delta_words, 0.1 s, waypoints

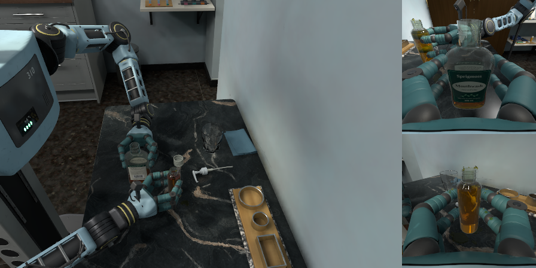R -64 615 492, 71 4 70, 70 -1 -71, 30, tips 19 -23 131, 19 24 131, -19 24 131, -19 -23 131. L -180 621 583, 8 11 -99, -100 0 -8, 66, tips 19 41 131, 19 -41 131, -19 -40 131, -19 41 131. Base. Camera 717, 2 65 76, 100 -3 0

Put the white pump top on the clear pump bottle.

R right 0 tipaway 0 close 14t500517494i500475490m500476491r500523491 L right 1 down 1 away 1 tipaway 0 close 9t500501500i500499500m500499500r500501500 B500500500
